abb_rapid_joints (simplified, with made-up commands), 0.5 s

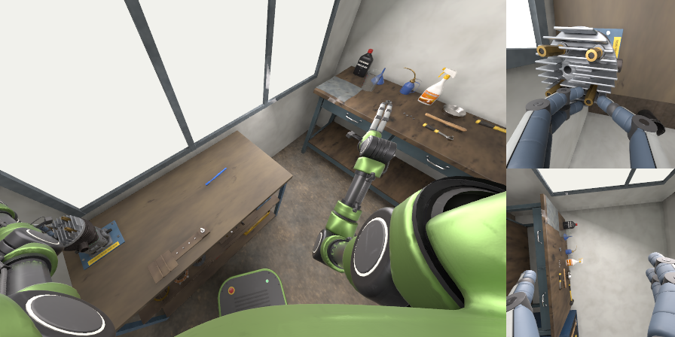R joints 40 10 121 0 -80 0, 547 -613 536, 77 -64 0, 0 0 100, 126, tips 0 -87 139, 12 86 140, -12 85 140. L joints 52 54 30 -16 -107 -23, 455 751 273, 14 18 -97, -86 -46 -20, 19, tips 0 18 145, 12 -18 147, -12 -18 146. Torso joints 834. Base. Camera 104 -15 1029, 56 -12 -82, -22 -98 0
T_ROB_R: MoveAbsJ [40.4,9.7,120.9,0.4,-80.4,-0.4], v10, fine, tool0;
T_ROB_R: g_MoveTo 126.1;
T_ROB_R: Set_thumb [0.0,-86.9,138.9];
T_ROB_R: Set_index [11.5,85.6,139.6];
T_ROB_R: Set_middle [-11.5,85.4,139.9];
T_ROB_L: MoveAbsJ [52.3,53.6,29.6,-15.8,-107.1,-23.3], v10, fine, tool0;
T_ROB_L: g_MoveTo 19.0;
T_ROB_L: Set_thumb [0.0,18.0,145.3];
T_ROB_L: Set_index [11.5,-18.2,146.9];
T_ROB_L: Set_middle [-11.5,-17.9,146.5];
Set_torso [833.9];
Set_base [0.0,0.0,0.0];

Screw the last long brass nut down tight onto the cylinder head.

T_ROB_R: g_MoveTo 125.6;
T_ROB_R: Set_thumb [0.0,-86.8,139.0];
T_ROB_R: Set_index [11.5,86.6,138.8];
T_ROB_R: Set_middle [-11.5,85.5,139.3];
T_ROB_L: MoveAbsJ [51.7,54.3,27.9,-18.9,-105.5,-28.1], v30, fine, tool0;
T_ROB_L: g_MoveTo 5.7;
T_ROB_L: Set_thumb [0.0,11.2,145.3];
T_ROB_L: Set_index [11.5,-10.0,146.4];
T_ROB_L: Set_middle [-11.5,-11.2,146.6];
Set_base [0.0,-0.1,0.0];
